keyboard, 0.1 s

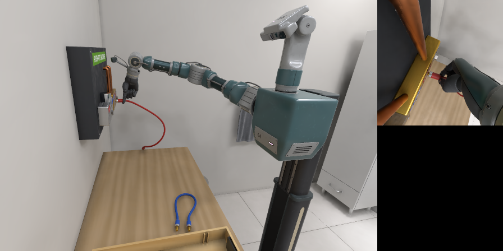R -331 262 1042, -20 87 -46, -20 42 88, 0, tips 11 53 119, 15 65 126, 7 45 63, -10 43 56, -22 42 51. Base. Camera 635, 2 34 94, 100 -6 0

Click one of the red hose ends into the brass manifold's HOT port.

-
